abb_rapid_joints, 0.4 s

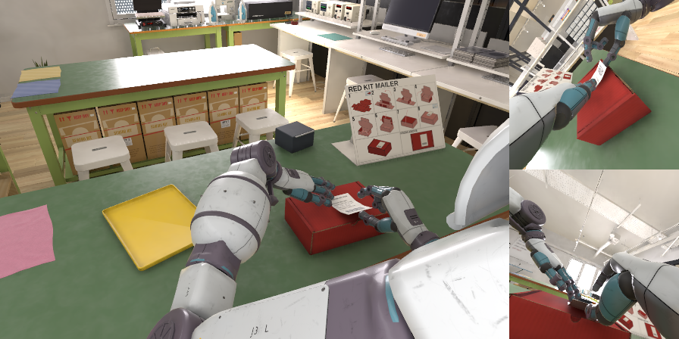R joints 2 15 -24 126 -89 -36 97, 553 -115 123, 89 -1 -47, 46 -20 87, 17, tips 21 32 153, 23 85 155, 9 54 93. L joints 61 31 -45 99 73 -67 -58, 683 14 70, 22 -12 -97, 10 99 -10, 29, tips 72 -128 91, 35 -167 130, 7 -189 127. Torso joints 466. Base. Camera 54 486 685, 75 -41 -53, -48 -88 -1
T_ROB_R: MoveAbsJ [1.8,15.3,-24.5,126.0,-88.8,-35.7,96.6], vmax, fine, tool0;
T_ROB_R: g_MoveTo 17.0;
T_ROB_R: Set_thumb [20.9,32.1,153.1];
T_ROB_R: Set_index [22.5,84.8,154.7];
T_ROB_R: Set_middle [8.8,54.1,92.6];
T_ROB_L: MoveAbsJ [60.7,31.1,-45.1,98.8,73.5,-67.1,-58.0], vmax, fine, tool0;
T_ROB_L: g_MoveTo 29.4;
T_ROB_L: Set_thumb [72.4,-127.9,91.4];
T_ROB_L: Set_index [35.5,-166.7,129.9];
T_ROB_L: Set_middle [6.8,-188.7,126.8];
Set_torso [466.1];
Set_base [0.0,0.0,0.0];

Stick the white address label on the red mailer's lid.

T_ROB_R: MoveAbsJ [1.7,15.3,-24.5,126.0,-88.8,-35.7,96.7], vmax, fine, tool0;
T_ROB_R: Set_thumb [21.2,32.2,152.8];
T_ROB_R: Set_index [22.7,84.2,154.5];
T_ROB_R: Set_middle [8.8,54.2,92.4];
T_ROB_L: MoveAbsJ [61.0,31.3,-45.4,99.0,73.3,-67.3,-57.4], vmax, fine, tool0;
T_ROB_L: g_MoveTo 34.8;
T_ROB_L: Set_thumb [72.2,-128.0,91.3];
T_ROB_L: Set_index [37.7,-176.9,119.7];
T_ROB_L: Set_middle [6.3,-189.4,126.1];
Set_base [0.0,-0.1,0.0];
